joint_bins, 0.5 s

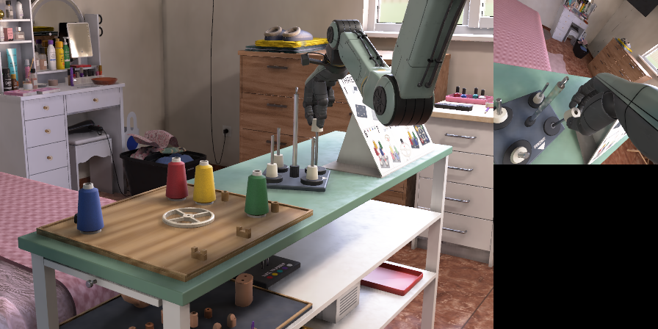R joints 43 20 95 0 -78 -2, 553 -410 160, 0 -2 -100, 75 -66 1, 18, tips 20 38 149, 31 75 150, 8 74 150, -13 52 68. Torso joints 752. Base. Camera -245 1083 464, 55 -80 -25, -82 -57 1

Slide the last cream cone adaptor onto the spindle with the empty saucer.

128 124 115 128 145 128 7 128 128 128 128 128 128 128 128 128 128 128 128 128 128 128 128
